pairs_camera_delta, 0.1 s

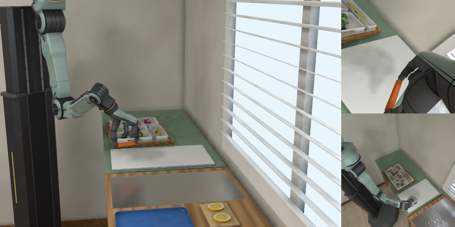R -195 122 2039, 0 97 24, 90 -11 43, 50, tips 19 8 148, 19 104 150, 8 52 80, -13 49 72. Base. Camera 743, 0 -97 -25

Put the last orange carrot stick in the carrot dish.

position x=+0 y=-44 z=+37 rotation rx=+0.0 ry=+0.5 rz=+0.1 grip=-15 thumb thumb_x=+0 thumb_y=+6 thumb_z=+0 index index_x=+1 index_y=-5 index_z=+0 middle middle_x=+0 middle_y=+0 middle_z=+0 ring ring_x=-1 ring_y=+1 ring_z=-1 | base forward=+0 left=+0 turn_left=+0.0
